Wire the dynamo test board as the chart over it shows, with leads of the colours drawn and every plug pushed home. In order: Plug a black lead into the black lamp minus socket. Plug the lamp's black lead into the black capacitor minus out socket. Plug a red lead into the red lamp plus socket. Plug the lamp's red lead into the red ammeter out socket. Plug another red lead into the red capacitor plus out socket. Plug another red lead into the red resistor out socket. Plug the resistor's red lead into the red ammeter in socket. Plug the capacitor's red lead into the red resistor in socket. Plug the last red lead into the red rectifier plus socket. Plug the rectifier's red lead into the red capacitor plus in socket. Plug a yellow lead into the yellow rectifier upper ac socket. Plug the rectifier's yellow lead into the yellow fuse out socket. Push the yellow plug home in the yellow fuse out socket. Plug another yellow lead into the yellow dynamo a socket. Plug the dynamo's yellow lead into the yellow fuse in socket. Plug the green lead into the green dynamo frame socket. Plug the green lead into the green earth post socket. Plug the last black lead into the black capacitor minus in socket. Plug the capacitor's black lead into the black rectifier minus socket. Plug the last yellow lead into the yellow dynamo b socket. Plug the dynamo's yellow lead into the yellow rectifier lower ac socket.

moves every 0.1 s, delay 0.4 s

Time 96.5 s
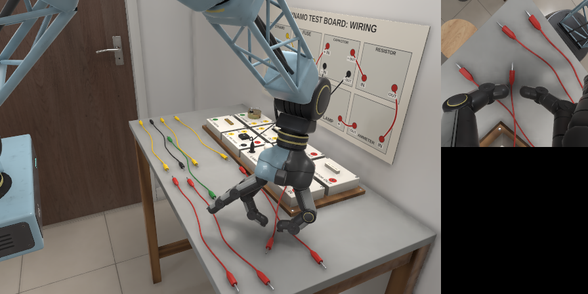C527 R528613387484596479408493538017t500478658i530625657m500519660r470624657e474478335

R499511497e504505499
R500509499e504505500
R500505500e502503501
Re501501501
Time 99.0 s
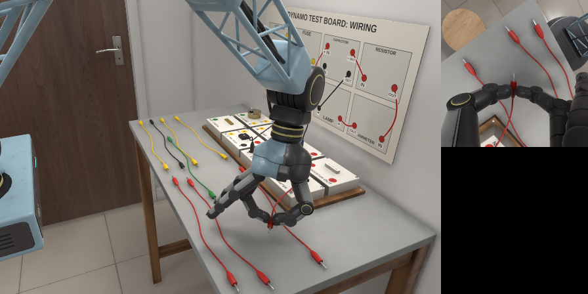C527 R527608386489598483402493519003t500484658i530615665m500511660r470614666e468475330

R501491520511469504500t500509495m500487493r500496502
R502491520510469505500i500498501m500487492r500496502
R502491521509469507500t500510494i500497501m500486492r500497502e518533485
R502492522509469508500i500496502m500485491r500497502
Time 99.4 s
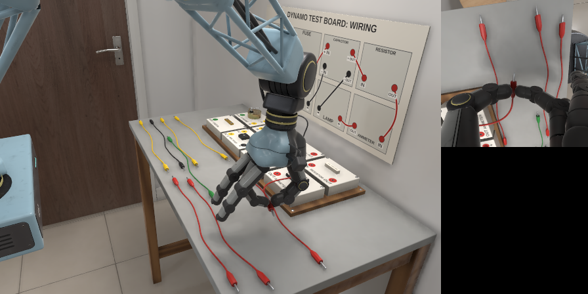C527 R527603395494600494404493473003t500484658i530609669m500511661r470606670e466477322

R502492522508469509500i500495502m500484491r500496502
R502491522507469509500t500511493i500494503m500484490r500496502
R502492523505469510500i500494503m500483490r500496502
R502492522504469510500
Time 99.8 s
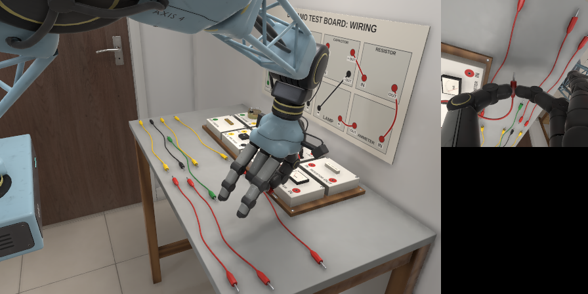C527 R527599405485599504428492431003t500484659i530604672m500511661r470602673e472488315

R502493523502470511500i500497502r500497501
R501495522501472510500
R501502518500477508500
R500510513499483506500
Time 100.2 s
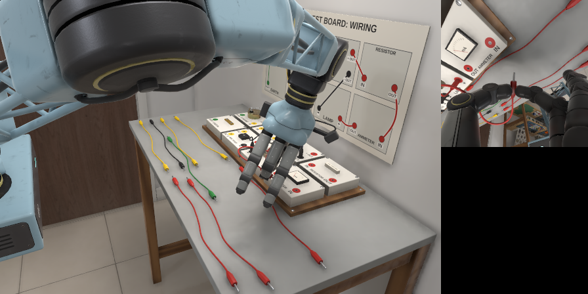C527 R528595414470595502469492405003t500484659i530598675m500511661r470598675e483502318

R500524507499490504500
R500536503500496501500
R500536500t500510494i500499500m500485491r500499501
R500527500t500511494m500483490e505516499
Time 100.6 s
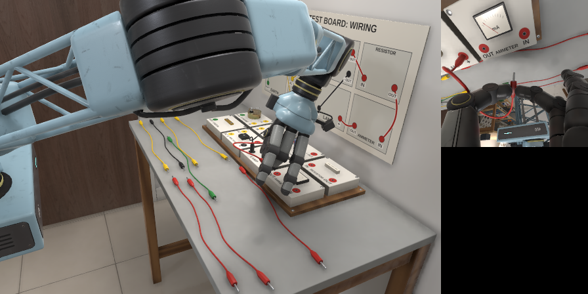C527 R528595422459591490508492401003t500484659i530596676m500511661r470595676e493511331

R500515501500500500500t500512493m500483489e503511499
Rt500509495i500499500m500487493
Rt500506496m500491495r500499500
hold
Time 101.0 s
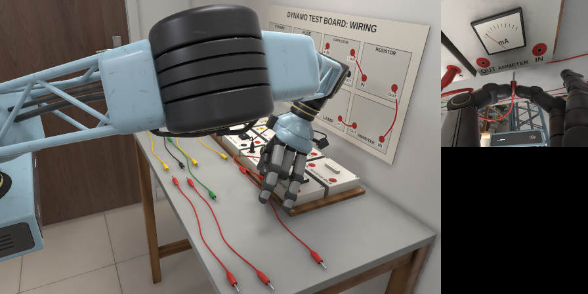C527 R528608423458590487514492401003t500484659i530595676m500511661r470595676e498520336

hold
R505496500r500501500
R510493500500500499500
R510491501500500498500
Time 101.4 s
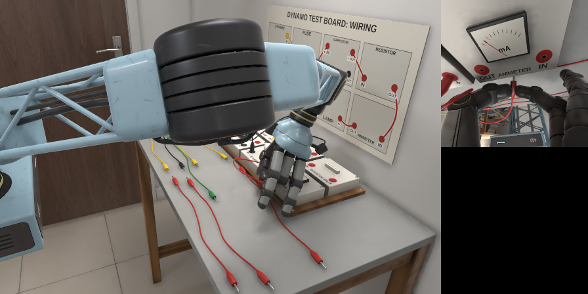C527 R528611423457589487515492401003t500484659i530594677m500511661r470594677e499523336

R507491501500500497500
R508491501500500496500
R509492501500500496500
R510494502501500497500
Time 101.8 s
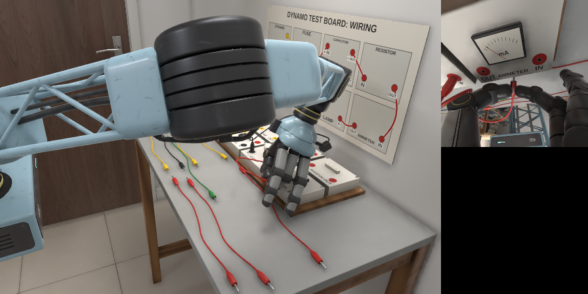C527 R531609423458590487515492401003t500484659i530594677m500511661r470595676e499522336

R509496502501499497500
R507498501
R505498501500500498500
R503497500
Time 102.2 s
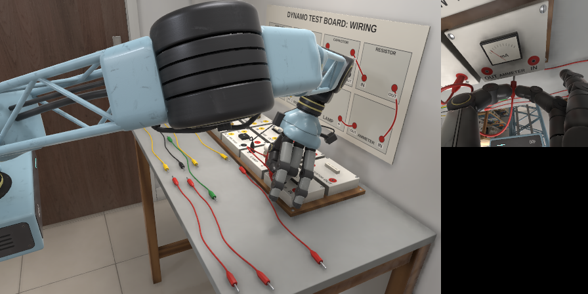C527 R534606424462592487514492401003t500484659i530594677m500511661r470595676e498519337

R501494500
R500487500
R500479500
R501471502501501500500
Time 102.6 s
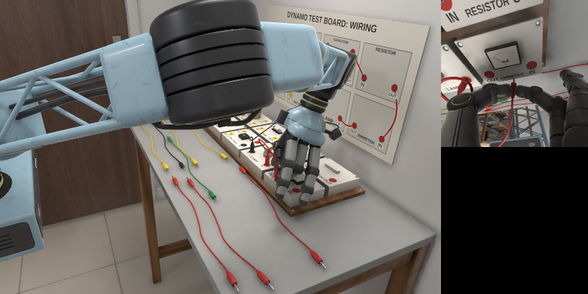C527 R537604425466593487514492401003t500484659i530594677m500511661r470595676e498518338

R502467507501503500500
R505470517502506501500
R506478526504509501500
R507491524504509500500t500507496i500501500m500489494
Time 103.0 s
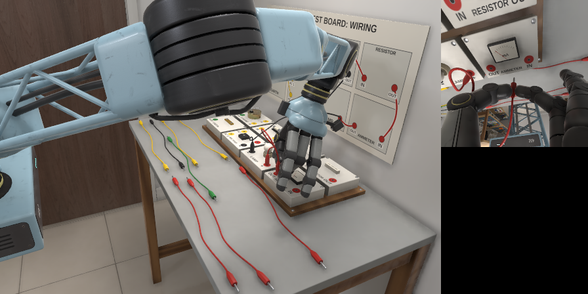C527 R537597425466593488514492401003t500484659i530594677m500511661r470595676e497515338

R505504517503507500500t500508495m500488493
R502520509502504500500t500509495m500486492
R501531504t500506497i500499500m500491495r500499500
R500530501e506519496
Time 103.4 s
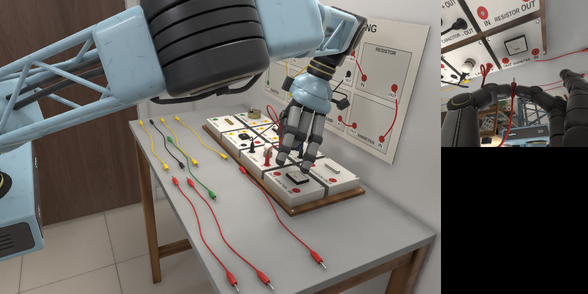C527 R540586433465593495504497400003t500484659i530594677m500511661r470595677e496511341

R500523500t500507496m500489494e505515497
R500513500m500491495
Rt500506496
R499500500i500501500r500501500
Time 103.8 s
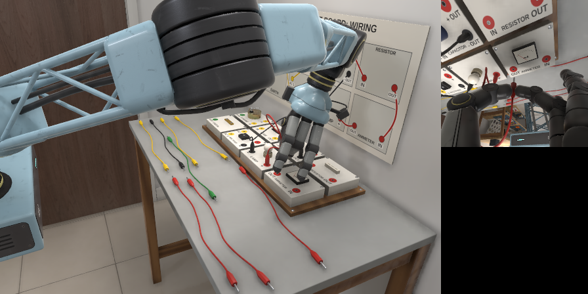C527 R541595436464593499499499400003t500484659i530594677m500511661r470594677e498515343

hold
R500500499501500501500t500507496i500502500m500489494r500502499
R500503499503500503500t500509495m500486492
R500507499505500505500t500510494
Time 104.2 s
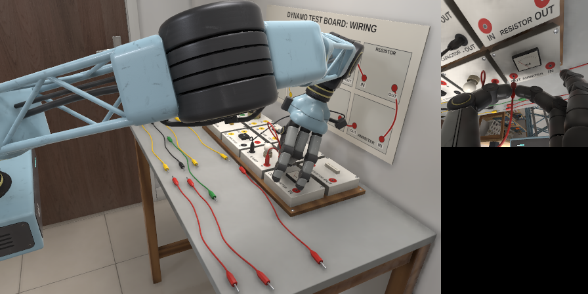C527 R541600436465594499499499400003t500484659i530594676m500511661r470593677e500519342

R498508499504500504500i500499500m500485491
R497506500r500499500
R497504500
R498504500
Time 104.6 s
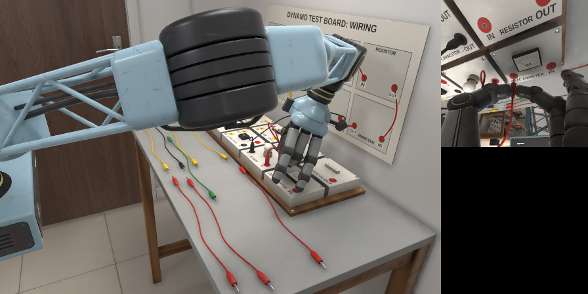C527 R541601436462592502499502400003t500484659i530596676m500511661r470595676e500521341

R499504500499500500500t500511493m500483489
R500505500498501501500t500513492m500480487
R500506500493501501500t500515491m500478485
R500506500489500501500t500516490m500475483
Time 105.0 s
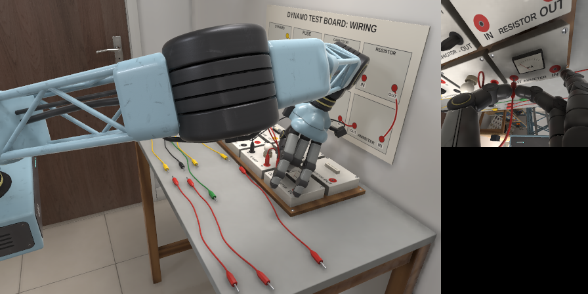C527 R540603436460591504499504400003t500484659i530595676m500511661r470594676e501524340

R500506502491500500500t500517489m500472480
R500506500495500500500t500518489m500471479
R500503499t500518488
Rm500471478
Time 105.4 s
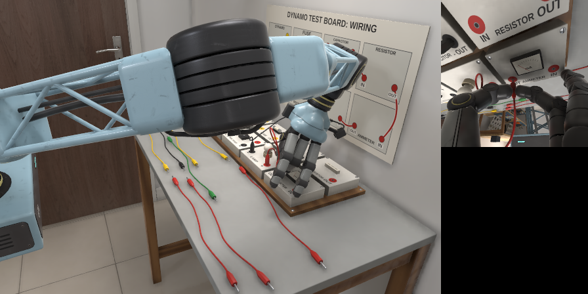C527 R540604436459591499499498400003t500484658i530595676m500511661r470594676e501523343

hold
hold
R500503499t500523484m500464470
R500504499t500524483m500463468
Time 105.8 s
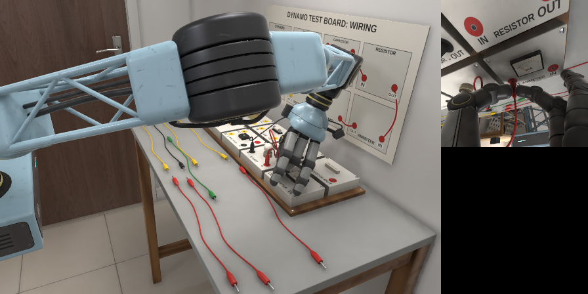C527 R540605436459591491499490401003t500485658i530595676m500511662r470594676e502522349

Rm500462467
R500505499
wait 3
R500507500
R500510500
R500511500
R500512499
R500512499
R500510499
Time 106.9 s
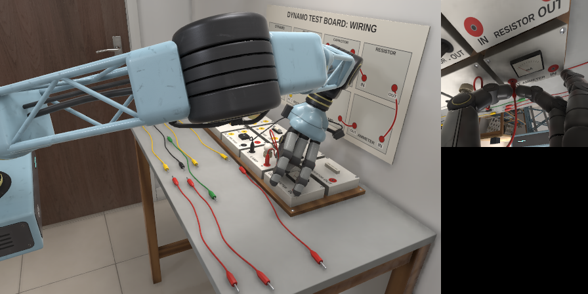C527 R540606436459591491499490400003t500485658i530595676m500512662r470594676e502523349

hold
hold
hold
hold
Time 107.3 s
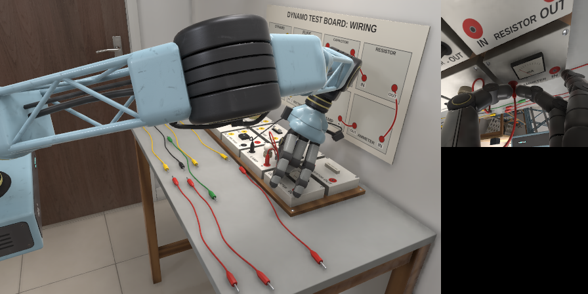C527 R540607437459591491499489401003t500485658i530596676m500512662r470594676e503523350

R500509499t500522485i500502499m500465471r500503499
R500507499t500511492i500510495m500480485r500512494
R500506499t500499498i500518490m500500495r500522488
R500505499t500494500m500508498r500521487
Rt500493501i500516489m500509499r500516489
Rt500493501i500514489r500512491
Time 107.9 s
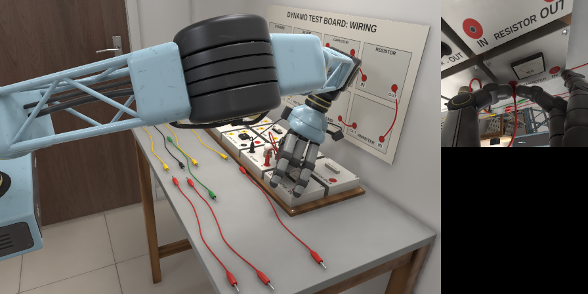C527 R540607437459591491499489401003t500485658i530596676m500512662r470595676e503523350

Rt500497501m500503501
hold
hold
R509492500
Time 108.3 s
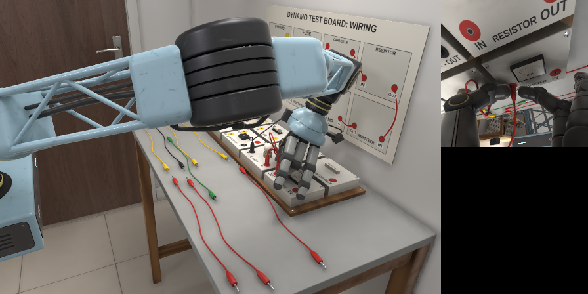C527 R540608436459591491499490401014t500480657i530616664m500518659r470618662e503524349

R517484500
R517474500
R512466500
R509454499
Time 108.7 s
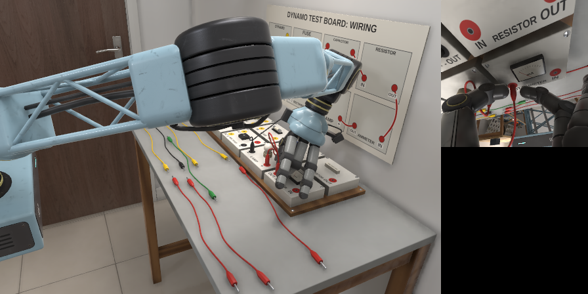C527 R540608436459591491499490401018t500478658i530624657m500520660r470625657e503524349

R506448498
R501455493500503498500
R494468485500506496500
R488483472499510493500
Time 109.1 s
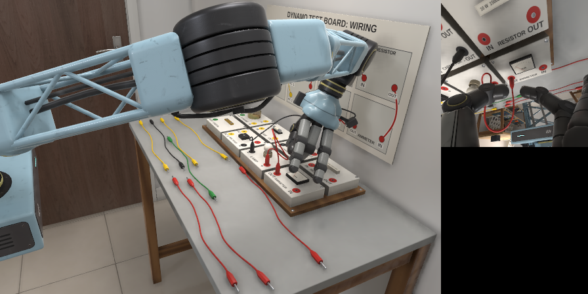C527 R547595436459591491499490401018t500478658i530624657m500520660r470625657e502520353

R484493462499513490500
R482500457499515489500
R480506455498517489500e464473448
R480511454497517489500e461474452
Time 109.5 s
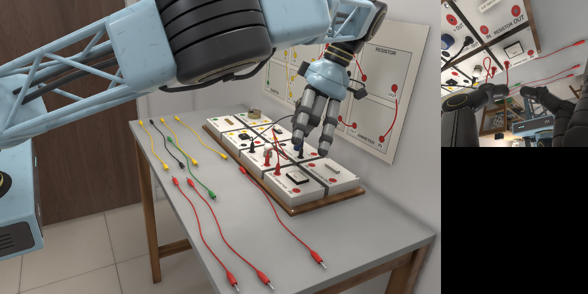C527 R547579433462592493494490401018t500478658i530624657m500520660r470625657e498509350

R479519452496518488500e460474458
R478528449494519488500
R477535449493519488500
R478535450493519488500
